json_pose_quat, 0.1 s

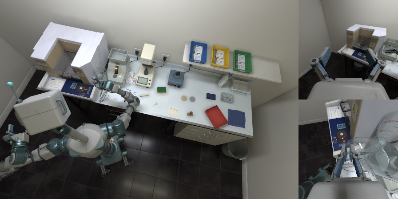R 490 -124 267, 59 57 -57, 71 -70 5, 8. L 187 314 535, 100 -2 -7, -3 -100 -3, 96. Base. Camera -277 -317 1496, 35 -17 -92, -32 -95 5
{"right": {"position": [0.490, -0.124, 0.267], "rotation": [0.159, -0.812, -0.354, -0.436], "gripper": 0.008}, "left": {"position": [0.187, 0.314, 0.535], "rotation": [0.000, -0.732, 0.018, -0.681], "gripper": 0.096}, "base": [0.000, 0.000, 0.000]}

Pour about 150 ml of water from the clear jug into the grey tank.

{"right": {"position": [0.526, -0.165, 0.275], "rotation": [0.122, -0.832, -0.300, -0.450], "gripper": 0.000}, "left": {"position": [0.186, 0.314, 0.535]}}
